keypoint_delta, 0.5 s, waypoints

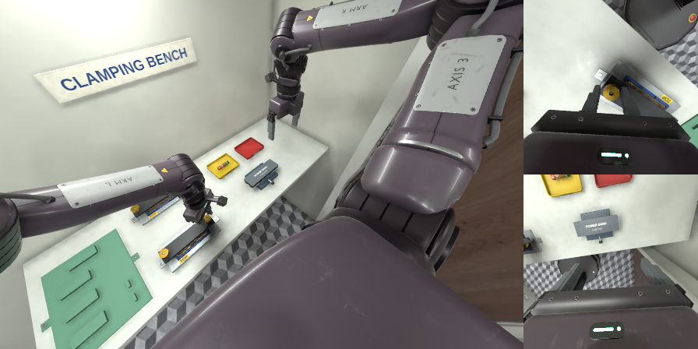R 77 382 512, 0 100 0, 74 0 67, 110. L -203 603 278, 0 100 0, -24 0 -97, 37. Base. Camera 659, 0 78 62, 100 0 0

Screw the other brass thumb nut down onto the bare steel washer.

R500500500500500499500500499 L499501500533499500471499498 B500500500
